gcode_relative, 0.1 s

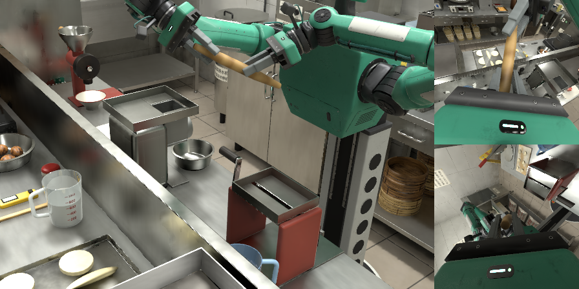R 605 83 568, -45 69 -57, 18 -55 -81, 24. L 525 122 530, 78 -41 -47, -47 -88 -2, 25. Camera 1297 1030 967, -53 -70 -48, -81 59 3

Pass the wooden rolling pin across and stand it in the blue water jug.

T1 G91 G1 X0.0 Y0.0 Z0.0 A0.0 B0.0 C0.0 S0.3
T2 G91 G1 X0.0 Y0.0 Z0.0 A0.0 B0.0 C0.0 S59.5
